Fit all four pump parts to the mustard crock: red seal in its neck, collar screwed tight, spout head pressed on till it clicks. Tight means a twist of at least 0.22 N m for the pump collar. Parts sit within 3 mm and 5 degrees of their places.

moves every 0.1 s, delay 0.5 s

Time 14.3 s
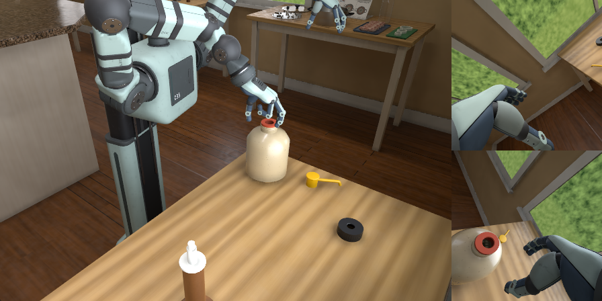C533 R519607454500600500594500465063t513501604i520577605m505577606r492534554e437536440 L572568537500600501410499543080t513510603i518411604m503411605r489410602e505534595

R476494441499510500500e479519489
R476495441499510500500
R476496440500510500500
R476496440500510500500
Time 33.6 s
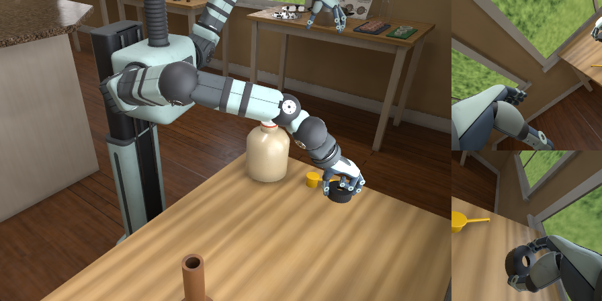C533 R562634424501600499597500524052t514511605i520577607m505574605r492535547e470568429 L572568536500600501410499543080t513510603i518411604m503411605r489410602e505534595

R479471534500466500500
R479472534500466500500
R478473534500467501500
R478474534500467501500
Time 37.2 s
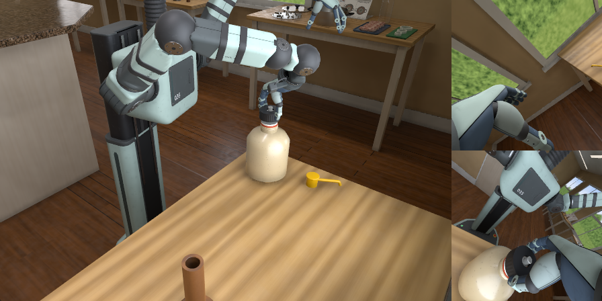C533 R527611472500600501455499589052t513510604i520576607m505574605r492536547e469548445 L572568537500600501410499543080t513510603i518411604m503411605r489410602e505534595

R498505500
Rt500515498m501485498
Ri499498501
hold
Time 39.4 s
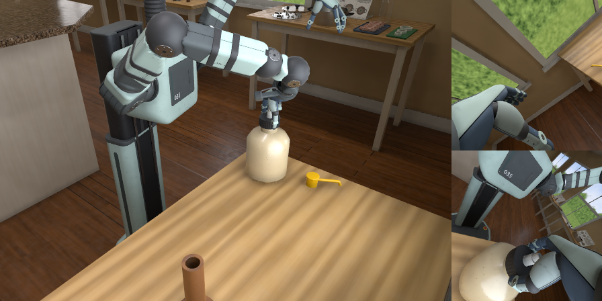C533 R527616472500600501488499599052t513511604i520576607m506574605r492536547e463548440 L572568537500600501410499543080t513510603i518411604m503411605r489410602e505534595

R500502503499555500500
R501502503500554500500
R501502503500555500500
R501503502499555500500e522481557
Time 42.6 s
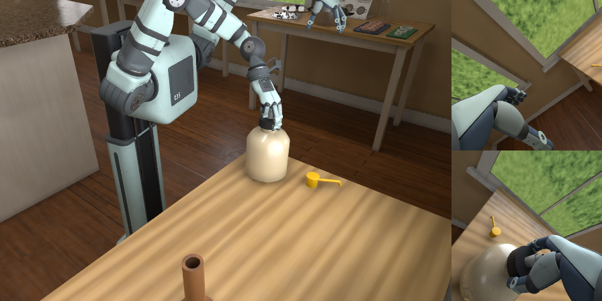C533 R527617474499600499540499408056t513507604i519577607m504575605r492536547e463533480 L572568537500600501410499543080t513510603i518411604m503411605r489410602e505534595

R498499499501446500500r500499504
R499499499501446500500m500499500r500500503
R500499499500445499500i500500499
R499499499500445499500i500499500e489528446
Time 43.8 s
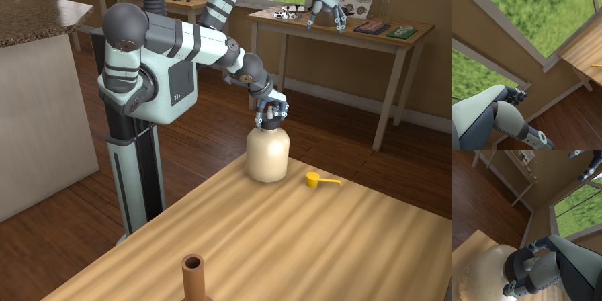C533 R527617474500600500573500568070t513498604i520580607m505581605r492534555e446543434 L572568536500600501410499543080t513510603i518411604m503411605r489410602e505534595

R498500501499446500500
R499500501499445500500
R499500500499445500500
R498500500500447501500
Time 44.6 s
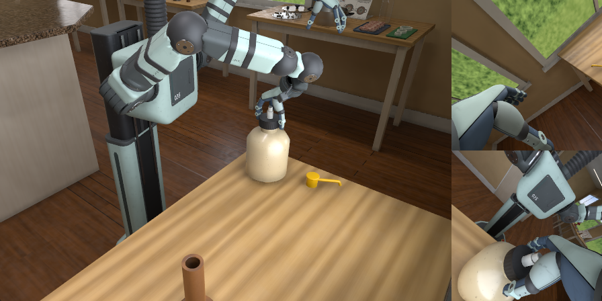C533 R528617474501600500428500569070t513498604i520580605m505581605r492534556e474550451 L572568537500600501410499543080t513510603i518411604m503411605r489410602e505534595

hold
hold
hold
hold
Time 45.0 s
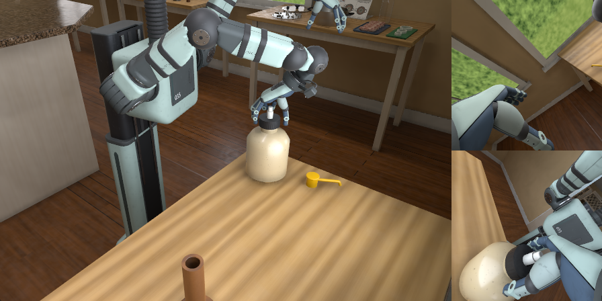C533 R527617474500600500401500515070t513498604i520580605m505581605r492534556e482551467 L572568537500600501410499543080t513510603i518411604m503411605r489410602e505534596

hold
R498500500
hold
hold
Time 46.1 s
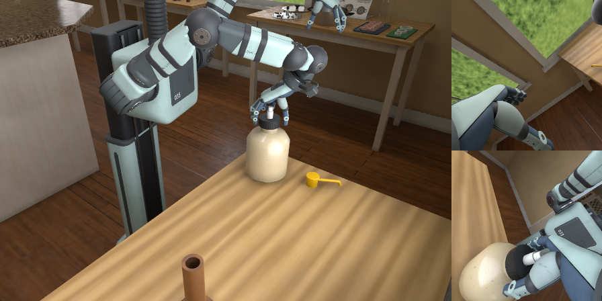C533 R527617474500600500401500515070t513498604i520580605m505581605r492534556e482551467 L572568537500600501410499543080t513510603i518411604m503411605r489410602e505534596

R499499499501516500500t501513499i500494500m500497499r500500497
R499500499501529500500t502519499i499490500m500493499
R498500499500541500500
R497500500500550500500t502519498i499487499m500490498r500500498
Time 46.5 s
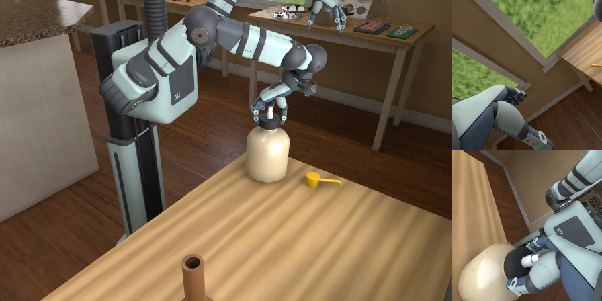C533 R527616474500600500402500518053t513506604i520571605m505571605r492534556e481550466 L572568537500600501410499543080t513510603i518411604m503411605r489410602e505534596

R497500500500555499500r500500498
R497500500500555499500t503520497r500500498
R498500500501555500500r500500498
R498500500501555500500e462499465
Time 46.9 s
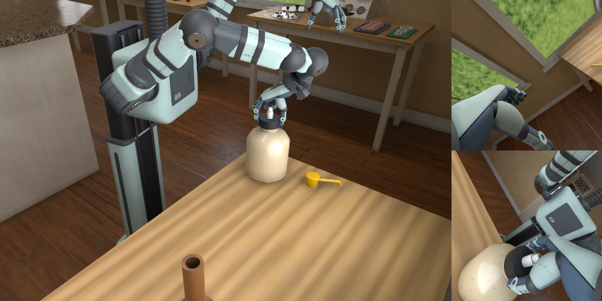C533 R527616474500600500416500554051t512508605i520572605m505572605r492534553e478550457 L572568537500600501410499543080t513510603i518411604m503411605r489410602e505534595

R497500499501556500500t505521498i498489499m500492499r500500498
R497500500500555500500
R497500500500556500500
R497500500500556500500t505520498r500501499
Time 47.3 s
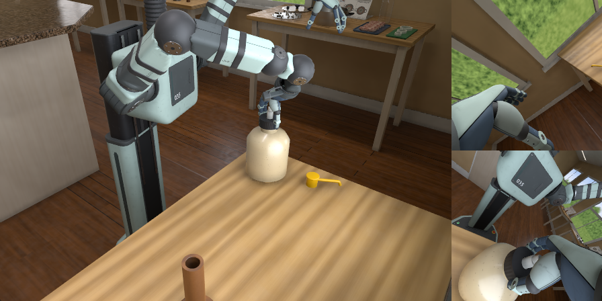C533 R527616474500600500470500596051t511507605i520570605m505570605r492534551e469548445 L572568537500600501410499543080t513510603i518411604m503411605r489410602e505534596

R497501501500555500500
R497501501500555500500
R497502501500555500500
R497502501500555500500t505519498r500501499
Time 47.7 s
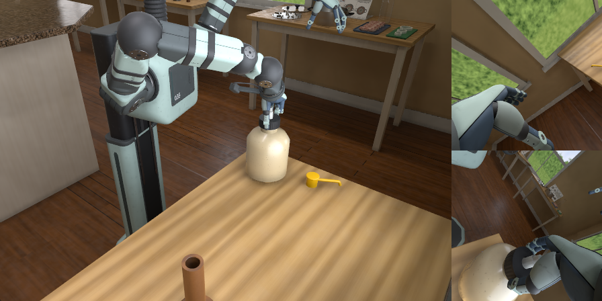C533 R527617473500600500549500587051t511507604i520571605m505571605r492534549e453547433 L572568537500600501410499543080t513510603i518411604m503411605r489410602e505534595

R497502501500555500500e522479555
R497503501500555500500
R498503501499556501500
R498503501499555501500
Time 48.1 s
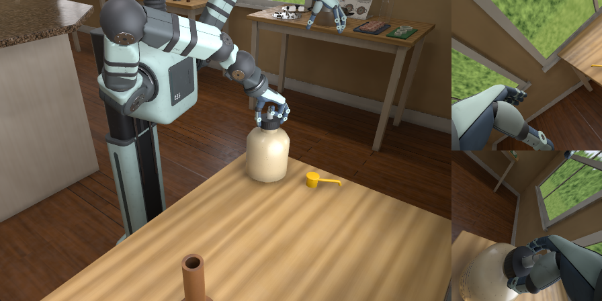C533 R527617473500600501597500524051t512508605i520572605m505571605r492535548e445540437 L572568536500600501410499543080t513510603i518411604m503411605r489410602e505534595

R498503501500547500500t501520498
R498503501500536500500
R498503500500520501500
R498503500500508501500
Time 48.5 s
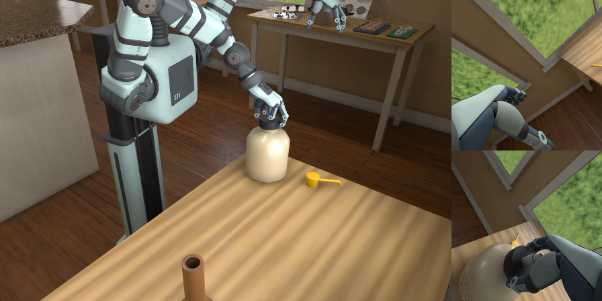C533 R526616473501600501585500447051t515508605i520572605m505571605r492536547e451531458 L572568537500600501410499543080t513510603i518411604m503411605r489410602e505534595

hold
hold
R499500499500500500500
hold
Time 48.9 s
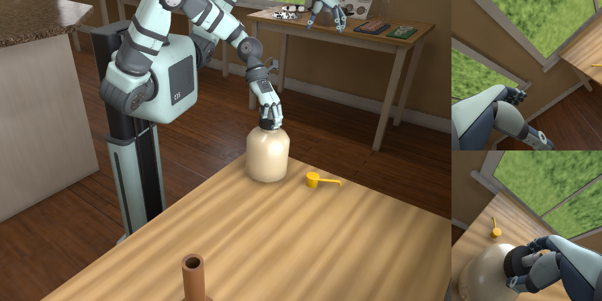C533 R526616473501600500539500408051t514507605i520571605m505571605r492536547e462532477 L572568537500600501410499543080t513510603i518411604m503411605r489410602e505534595

hold
hold
R499500499
hold
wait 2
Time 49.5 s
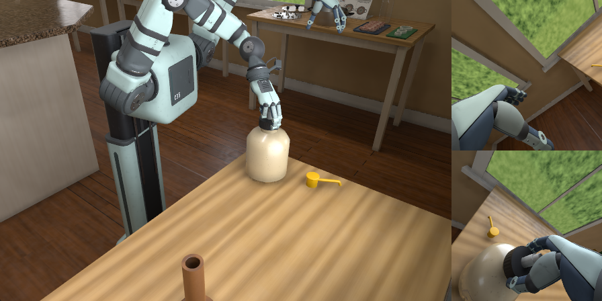C533 R526616473501600500536500407051t514507605i520571605m505570605r492536547e463533479 L572568537500600501410499543080t513510603i518411604m503411605r489410602e505534595

Rt501519498i499489499m500493499
R498502500500499500500t500509500i500495500m500497500
R498503501500498500500t501500500i500501500m500500501
R498503501500497501500t500499500m500501500
R499503500500496501500
R499502500500495500500t500499500i500501500m500501499
R498500501500492500500t500499500m500502500
R498499501500482500500t499495500i500506500m500506500r500500501
R499499500500471500500t499493500i500509500m500510500r500499504
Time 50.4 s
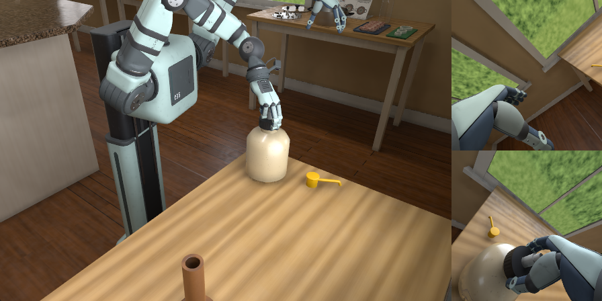C533 R526616473501600500538500407053t514506605i520572605m505571606r492536547e463533479 L572568537500600501410499543080t513510603i518411604m503411605r489410602e505534595

R499499499501459500500i500507500m500508500r500498505
R498499499501451500500t499497500i500503500m500504500r500498506
R498499499501447500500
R499499500501445500500i500499500m500499500r500500503
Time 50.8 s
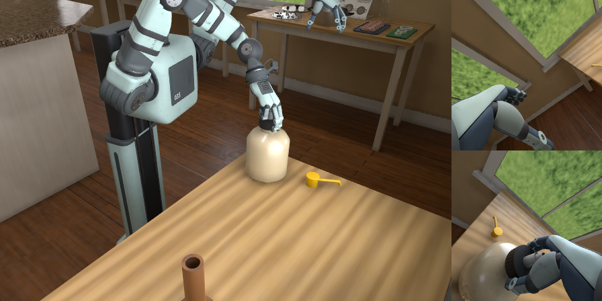C533 R526617473500600500547500412057t514504605i520574605m505574605r492536547e462532478 L572568537500600501410499543080t513510603i518411604m503411605r489410602e505534595

R500499500501445500500e483524439
R499499500500445499500
R499499499500444499500r500500501
R499499500500445500500
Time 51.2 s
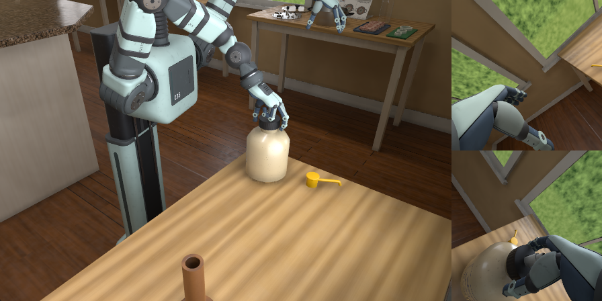C533 R526617473499600500590501456071t513498605i520582605m505582605r492534553e453530463 L572568537500600501410499543080t513510603i518411604m503411605r489410602e505534595

R500499500500445500500
R500499501500444500500
R499500501500445500500
R499500501500445500500
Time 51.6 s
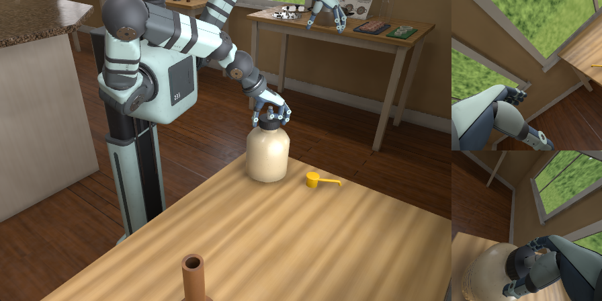C533 R526617473499600500590501544070t513498605i520581605m505581605r492534555e445541436 L572568536500600501410499543080t513510603i518411604m503411605r489410602e505534595

R499500501501445500500
R499500501501445500500
R498500501500445500500
R498500501500446500500
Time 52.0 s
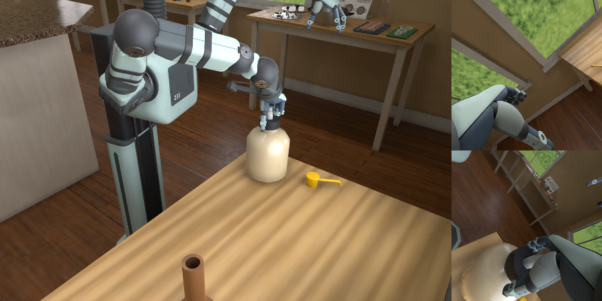C533 R527617473499600500531501595070t513498605i520581605m505581605r492534556e455546435 L572568536500600501410499543080t513510603i518411604m503411605r489410602e505534595

R498500501500445501500
R498500500500447501500
R498500500500454500500e517504537
R498499500500465500500
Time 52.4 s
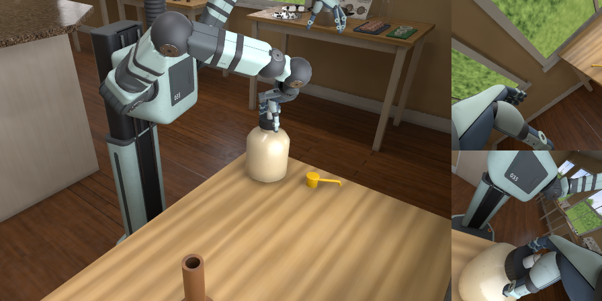C533 R527617473500600500461500592070t513498605i520581605m505581605r492534556e467548443 L572568536500600501410499543080t513510603i518411604m503411605r489410602e505534595

R498499500500480500500
hold
hold
hold
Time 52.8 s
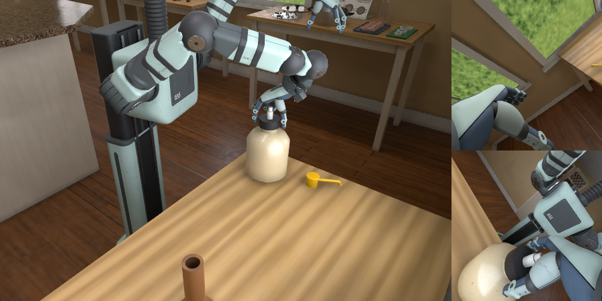C533 R527617474499600500405499531070t513498605i520581605m505581605r492534556e481551463 L572568537500600501410499543080t513510603i518411604m503411605r489410602e505534595

hold
hold
R498498499500501500500t500502500i500496500m500496500
R498496498500502500500t500506500i500493500m500493500
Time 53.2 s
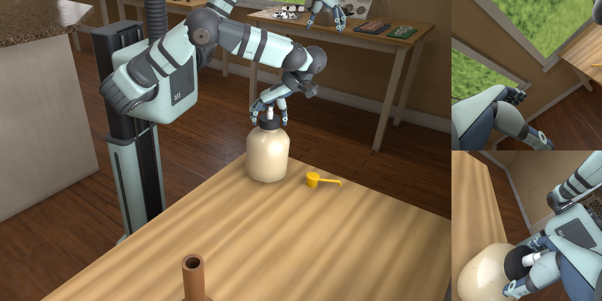C533 R527617474499600500401499514070t513498605i520581605m505581605r492534556e482551467 L572568537500600501410499543080t513510603i518411604m503411605r489410602e505534595

R499496498500502500500t500509500i500490500m500490500
R499498499500503500500t500510500i500489500m500489500
R498500500500504500500t500510500i500495500m500493500
R498500500500506499500t500501500i500499500m500499500
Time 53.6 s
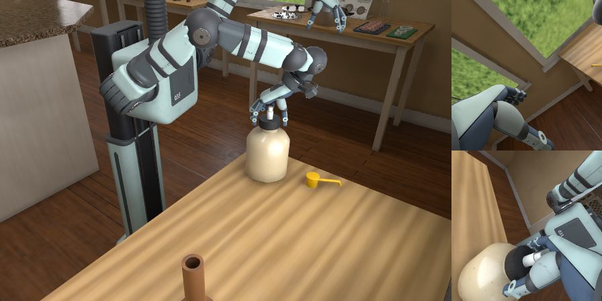C533 R527617474499600500401499514070t513498605i520581605m505581605r492534556e482551467 L572568537500600501410499543080t513510603i518411604m503411605r489410602e505534595

R499500500500516499500t501508500i499496500m500497499r500500498
R499500500500528500500t501516499i499492500m500493499
R499500499500541500500t501518499i499491500m500491499r500500497
R498500499500550499500t500519498i499489499m500490498
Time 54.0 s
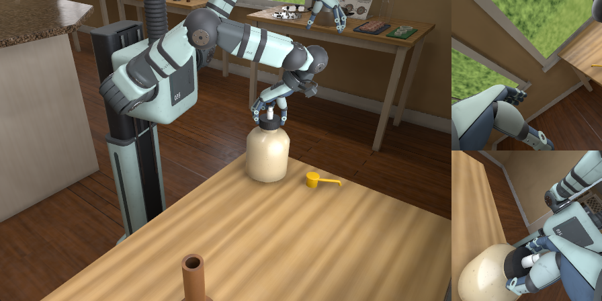C533 R527616474499600500402499519053t513506605i520571605m505571605r492534556e482551466 L572568537500600501410499543080t513510603i518411604m503411605r489410602e505534595

R498500499500554499500m500489498r500500498
R498500500501555500500t501518498r500500498
R499500500501556499500r500500498
R499500499500555499500e462497466
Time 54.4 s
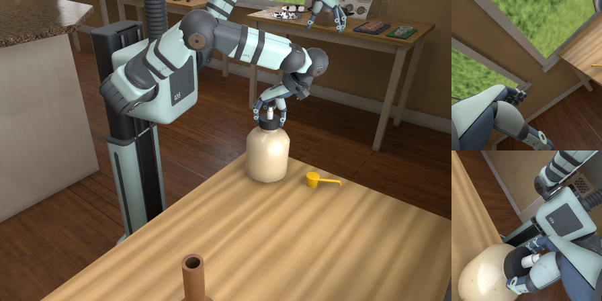C533 R527616474499600500411499546052t513507605i520571605m505571605r492534554e480551461 L572568537500600501410499543080t513510603i518411604m503411605r489410602e505534595

R499500499500555500500t502519498m500490499r500500498
R499500499500555500500
R499500499500555499500
R499501499500555499500t503519498r500501498
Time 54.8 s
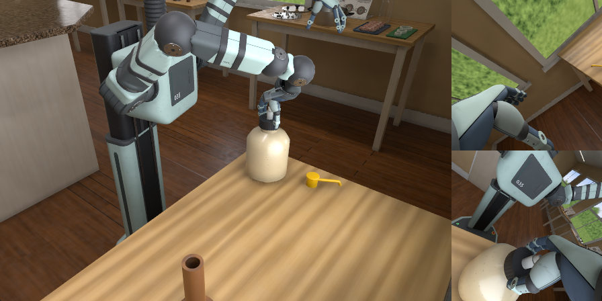C533 R527617473500600501481499598051t512507605i520570605m505571605r492534551e465548441 L572568537500600501410499543080t513510603i518411604m503411605r489410602e505534595

R499501499500555500500
R499502500500556500500
R498502500500555500500e506477533
R498502500499555500500m499490498r500501499
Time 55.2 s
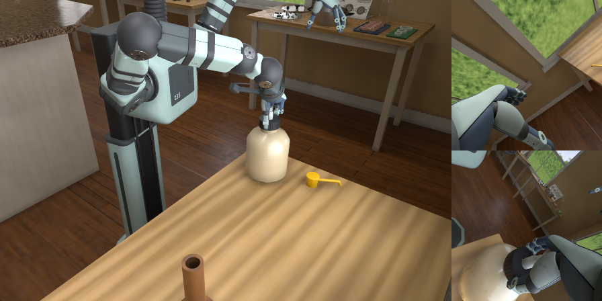C533 R527617473500600500558500582051t512507605i520571605m506571605r492534549e449546432 L572568537500600501410499543080t513510603i518411604m503411605r489410602e505534595

R498503499499555501500
R498503499499556501500
R499504499500556500500
R499504499500555500500t499519498
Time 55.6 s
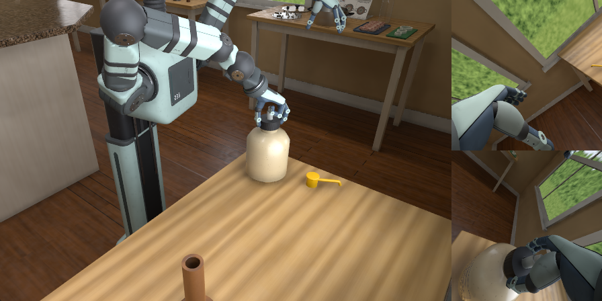C533 R527617473501600500597499524051t514507605i520571605m506571605r492535548e445540436 L572568537500600501410499543080t513510603i518411604m503411605r489410602e505534595

R499504499500547501500
R498504499499536501500
R498504499499521501500
R498503499500508501500
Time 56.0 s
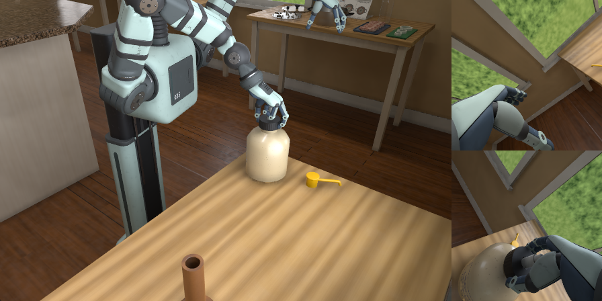C533 R527617473501600500585499447051t515507605i520571605m505570605r492536547e452531458 L572568537500600501410499543080t513510603i518411604m503411605r489410602e505534595

hold
hold
R499500499500500500500
hold
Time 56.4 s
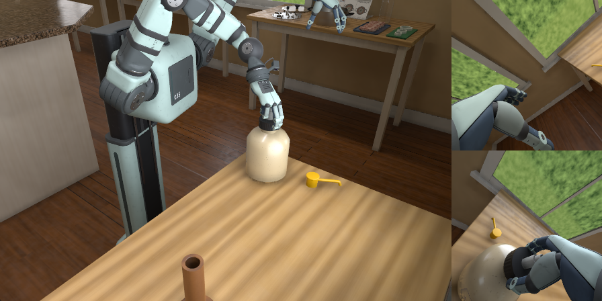C533 R527617473501600499539498408051t513506605i520570605m505570605r492536547e462533477 L572568537500600501410499543080t513510603i518411604m503411605r489410602e505534595

hold
hold
R499500499500500500500
hold
hold
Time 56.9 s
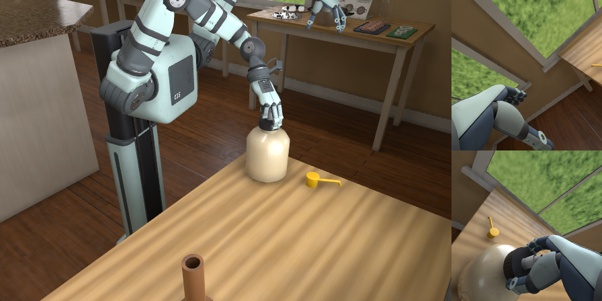C533 R527616473502600499536499407051t513505605i520569605m505569605r492536547e464533479 L572568537500600501410499543080t513510603i518411604m503411605r489410602e505534595

hold
Rt500519498i499492500m501493499
R498502500500499501500t500509500i500496500m500497500
R498504500500497502500t501500500i500500499m499500500
Rt500499500i500501500m499500500
R498503500500497501500m500501500
R498502500500495501500t499500500i500501500m500501500
R499501501500491501500t499499500i500501500m500502500
R499500500500482500500t499495500i500506500m500506500r500500501
R498500500500471500500t499492500i500509500m501509500r500499504
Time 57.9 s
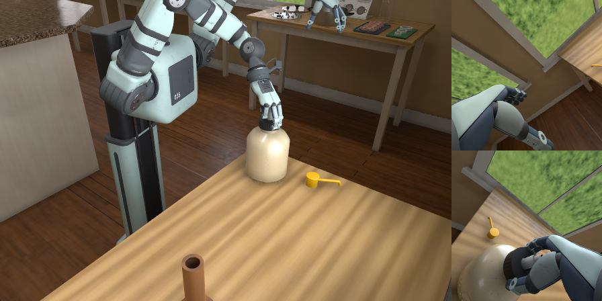C533 R527617473502600499537499407053t513504605i520570605m505570605r492536547e463533479 L572568537500600501410499543080t513510603i518411604m503411605r489410602e505534595

R498499499501459500500t499495500m501508500
R498499499501450500500t500499500r500499505
R498499500501446500500t500502500r500499505
R499499500501445500500
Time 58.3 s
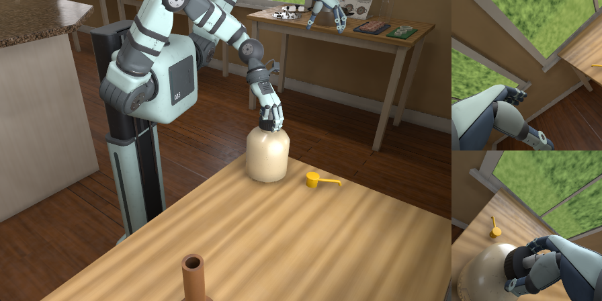C533 R527618473500600499544499410056t514503605i520571605m504571605r492536547e463533478 L572568537500600501410499543080t513510603i518411604m503411605r489410602e505534595

R499499500501445500500e482525438
R499499500500445500500r500500501
R499499499500445500500r500500501
R500499500500445500500
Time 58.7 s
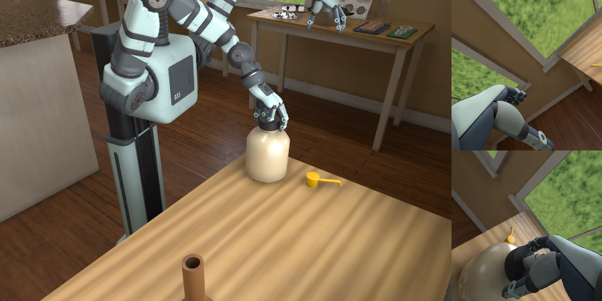C533 R527618473500600500590500456071t513497605i520580605m505580605r492534552e451531456 L572568537500600501410499543080t513510603i518411604m503411605r489410602e505534595

R500500500500445500500
R499500501500444500500
R499500501501444500500
R499500501501445500500
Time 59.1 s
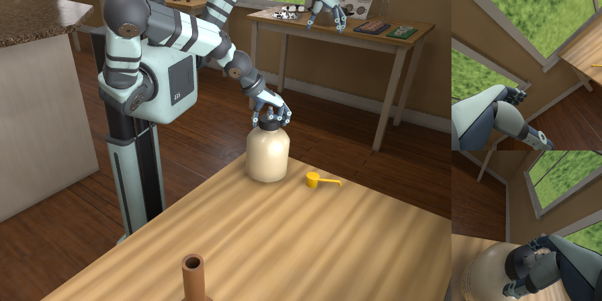C533 R526618473499600501597501524070t513498605i520580605m505580605r492534555e446539438 L572568536500600501410499543080t513510603i518411604m503411605r489410602e505534595

R499500500500445500500
R498500501500445500500
R498500501500445500500
R498500501500446500500
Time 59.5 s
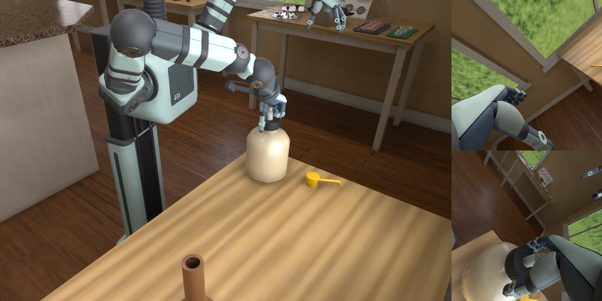C533 R527618473499600500540500591070t513498605i520580605m505580605r492534555e455547434 L572568536500600501410499543080t513510603i518411604m503411605r489410602e505534596

R498500500500445501500
R498500500500447501500
R498500500500454500500e517504538
R498499500500465500500
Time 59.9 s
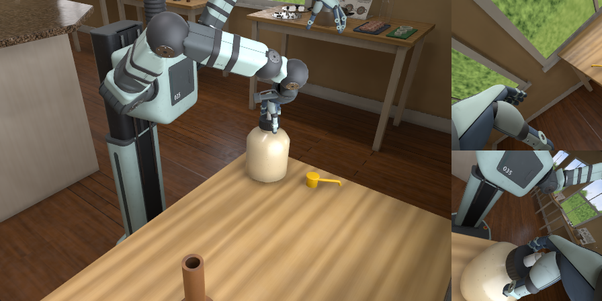C533 R527618473499600500462500592070t513498605i520580605m505580605r492534555e471549446 L572568536500600501410499543080t513510603i518411604m503411605r489410602e505534596

R498499500500480500500
hold
hold
hold
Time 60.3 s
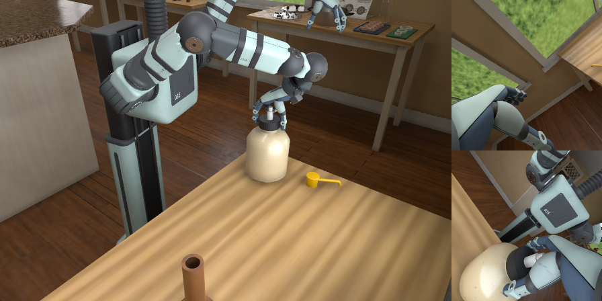C533 R527618473499600500411499547070t513498605i520580605m505580605r492534555e480552459 L572568537500600501410499543080t513510603i518411604m503411605r489410602e505534596

hold
hold
R498497501500501500500t500503500i500495500m500496500
R498496501500502500500t500507500i500492500m500493500
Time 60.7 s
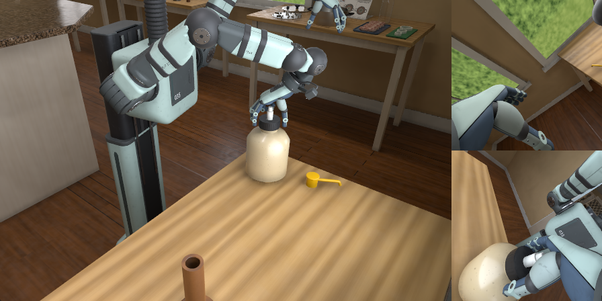C533 R527618474499600500401499514070t513498605i520580605m505580605r492534555e482551467 L572568537500600501410499543080t513510603i518411604m503411605r489410602e505534595

R498497500500502500500t500510500i500489500m500490500
R498499499500503500500t500511500i500489500m500489500
R499499499500504500500t500510500i500494500m500495500
R499499500500506499500t500502500i499498500m500499500
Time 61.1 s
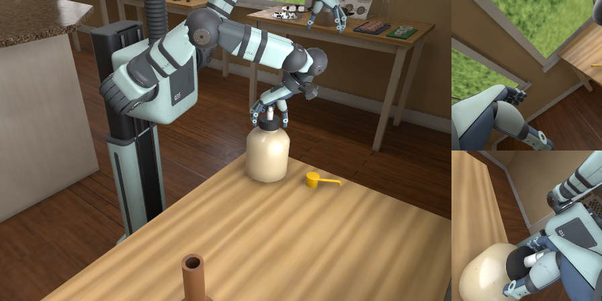C533 R527618473499600500401499515069t513498605i520580605m505580605r492534555e482551467 L572568537500600501410499543080t513510603i518411604m503411605r489410602e505534595

R499500500500516499500t501509500i499495500m500496499r500500499
R498500500500528500500t502516499i498491500m500492499r500500497
R498500499500541500500t502519498i499489499m500491498
R498500499500550499500t502520498i499489499m500491498
